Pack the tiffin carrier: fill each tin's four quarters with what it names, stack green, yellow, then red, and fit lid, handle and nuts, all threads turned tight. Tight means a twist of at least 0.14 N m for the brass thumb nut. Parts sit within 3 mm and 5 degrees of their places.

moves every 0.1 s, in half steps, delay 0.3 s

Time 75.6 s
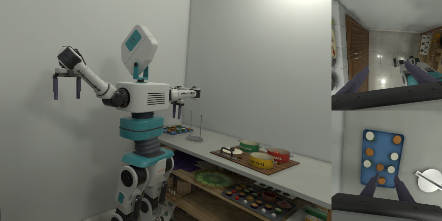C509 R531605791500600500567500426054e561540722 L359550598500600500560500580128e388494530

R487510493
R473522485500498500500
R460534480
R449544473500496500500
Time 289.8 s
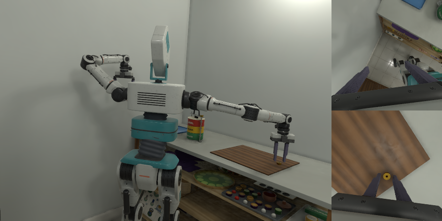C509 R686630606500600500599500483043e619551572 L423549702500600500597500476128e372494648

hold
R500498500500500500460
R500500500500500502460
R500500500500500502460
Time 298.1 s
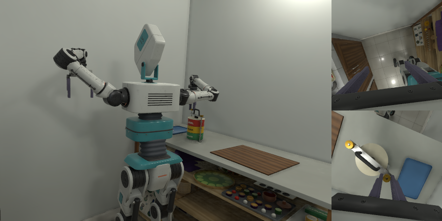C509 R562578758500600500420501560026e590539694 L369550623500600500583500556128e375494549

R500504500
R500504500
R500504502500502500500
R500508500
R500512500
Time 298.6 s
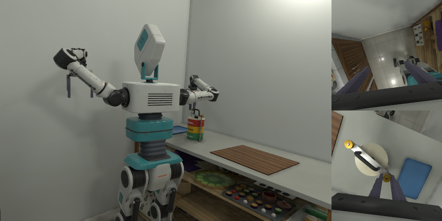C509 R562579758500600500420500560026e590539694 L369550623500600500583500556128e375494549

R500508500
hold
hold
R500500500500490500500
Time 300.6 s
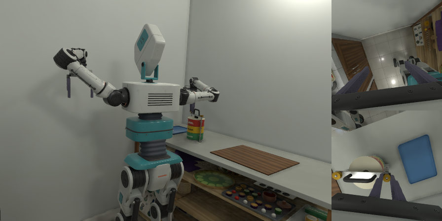C509 R562583758500600500486500599025e591540693 L369549623500600500583500556128e375494549

R498502501502612500500
R499502504500612500500
R499502504500612500500
R499502504502612500500
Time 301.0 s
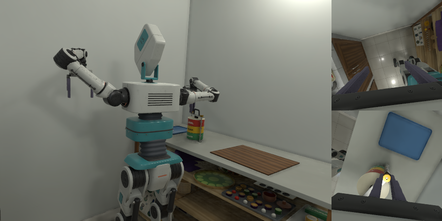C509 R562583758500600500565500576025e591540693 L369549623500600500583500556128e375494549

R499502504502612500500
R500502502502614500500
R500502502502614500500
R501502502500612500500
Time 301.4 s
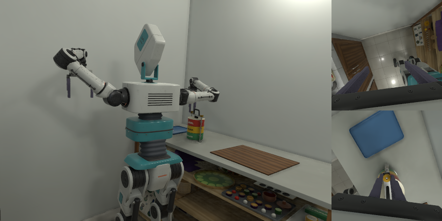C509 R562583758500600499600500502025e591540693 L369550623500600500583500556128e375494549

R501502502500610500500
R501502502500610498500
R501502502500610498500
R502502500500610500500
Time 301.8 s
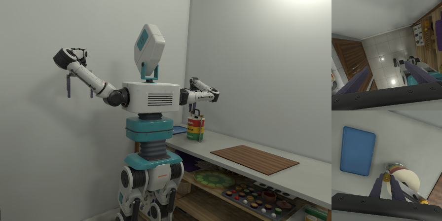C509 R562583758500600500567500426025e591540693 L369550623500600500583500556128e375494549

R502502500500602500511
R502502500500564498500
R502502500500522498500
R500502500500504500500
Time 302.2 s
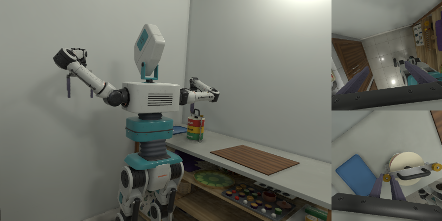C509 R562583758500600500490500401025e591540693 L369550623500600500583500556128e375494549

hold
R500500500
hold
hold
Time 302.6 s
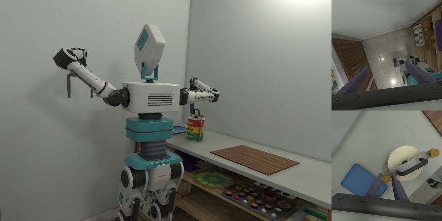C509 R562584758500600500471500404036e591540693 L369549623500600500583500556128e375494549

R500496500500452500500
R498492500500404500500
R498496501500390500500
R500500502500388500500
R500500500500388500500
R500500500500388500500
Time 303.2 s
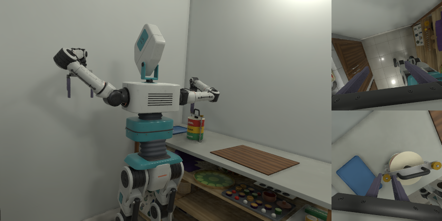C509 R562583758500600500506500400036e591540693 L369549623500600500583500556128e375494549

R500500500500388500500
R500500500500390500500
R500500500500390500500
R500500500500388500500
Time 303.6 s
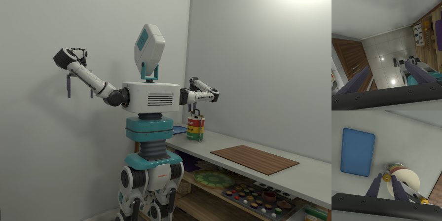C509 R562583758500600500580500440036e591540693 L369549623500600500583500556128e375494549

R500500500500388500500
R500500500500388500500
R500500500500388500500
R500500500500388500500
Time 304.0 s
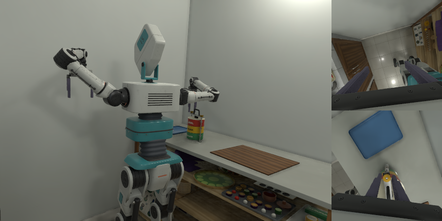C509 R562583758500600500600500510036e591540693 L369549623500600500583500556128e375494549

R500500500500388500500
R500500500500390500500
R500500500500390500500
R500500500500388500500
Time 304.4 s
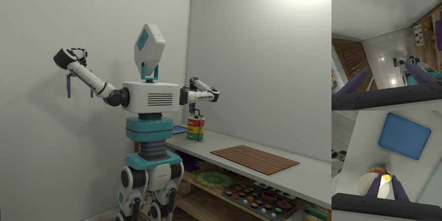C509 R562583758500600500558500582036e591540693 L369550623500600500583500556128e375494549

R500500500500388500500
R500500500500388500500
R500500500500388500500
R500500500500396500464
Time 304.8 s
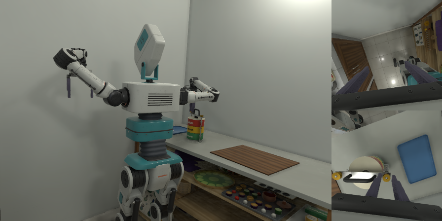C509 R562583758500600500466500594036e591540693 L369550623500600500583500556128e375494549

R500500500500436498500
hold
R498500500500498500500
R500500500500508500500
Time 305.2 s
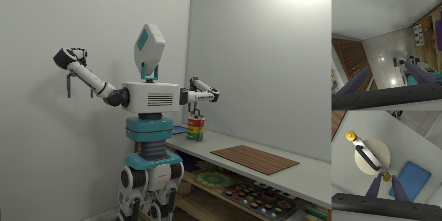C509 R561583758499600500407499538036e591540693 L369550623500600500583500556128e375494549

R500500500500548500500
R500500500500590500500
R498500500500608500500
R498500500500610500500
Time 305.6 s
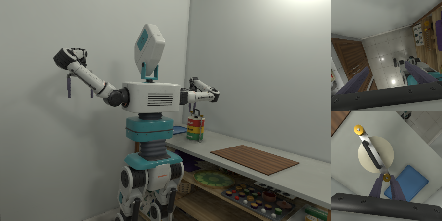C509 R562583758500600500404500530025e591540693 L369549623500600500583500556128e375494549

R498500500500612500500
R498500500500612500500
R498500500500612500500
R498500501500612500500
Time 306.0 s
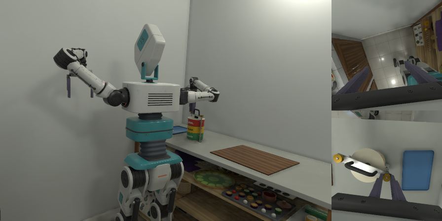C509 R562583758500600500452500588025e591540693 L369549623500600500583500556128e375494549

R498500501502610500500
R498500501502610500500
R498500501502612500500
R500500502502612500500
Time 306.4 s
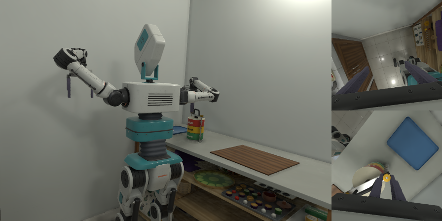C509 R562583758500600500526500597025e591540693 L369549623500600500583500556128e375494549

R500500502502612500500
R500500502502612500500
R500500502502612500500
R500500502502612500500
